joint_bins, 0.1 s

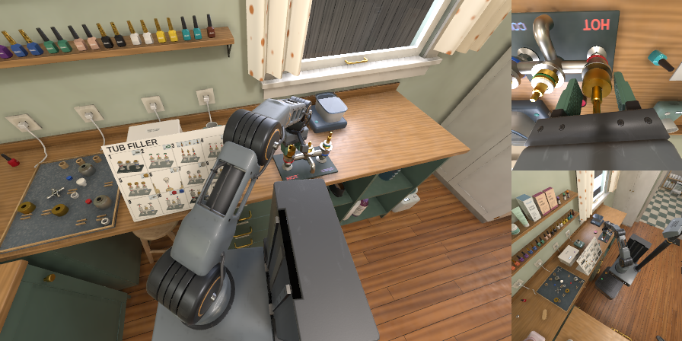R joints 123 52 66 0 62 127, -261 -485 134, 0 0 -100, 94 33 0, 52. Torso joints 579. Base. Head -95 52. Camera -67 91 739, -5 -61 -79, -100 9 0

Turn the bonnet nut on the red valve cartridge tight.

128 128 128 128 128 83 142 128 128 128 128 128 128
